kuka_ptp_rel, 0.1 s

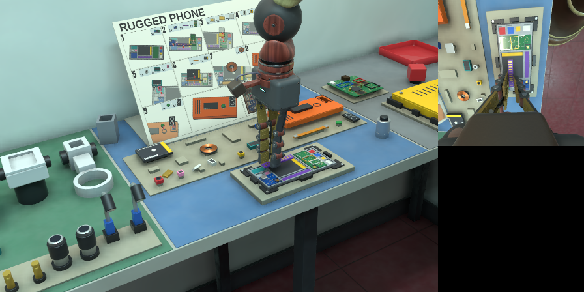R joints -49 27 34 96 -5 20 137, 387 400 47, 5 2 -100, -99 -12 -5, 12. Torso joints 254. Camera -375 778 545, 83 -29 -48, -36 -93 -6

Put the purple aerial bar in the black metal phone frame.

PTP_REL {A1 -0.46, A2 -0.90, A3 0.72, A4 1.26, A5 -0.41, A6 -1.05, A7 0.89}
GRIP(9.9)
